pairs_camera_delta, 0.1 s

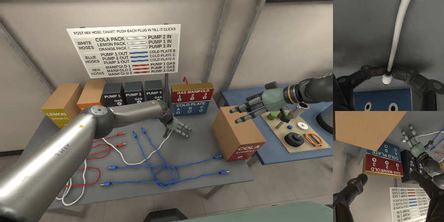R 331 -30 572, -45 14 88, -74 50 -45, 75, tips 0 -47 145, 23 102 129, 0 46 146, -23 102 129. L 53 111 889, 27 39 88, -87 -29 40, 8, tips 0 14 128, 23 -103 129, 0 -12 131, -23 -101 130. Base. Camera 738, 0 -67 -75

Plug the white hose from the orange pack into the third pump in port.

R: position x=+0 y=+0 z=+0 grip=-1 thumb thumb_x=+0 thumb_y=+0 thumb_z=+0 index index_x=+0 index_y=+0 index_z=+0 middle middle_x=+0 middle_y=+0 middle_z=+0 ring ring_x=+0 ring_y=+0 ring_z=+0 | L: position x=+2 y=+0 z=+3 rotation rx=-0.1 ry=+0.1 rz=+0.0 grip=-6 thumb thumb_x=+0 thumb_y=-1 thumb_z=+1 index index_x=+0 index_y=+1 index_z=+0 middle middle_x=+0 middle_y=+3 middle_z=+0 ring ring_x=+0 ring_y=-1 ring_z=-1 | base forward=+0 left=+0 turn_left=+0.0
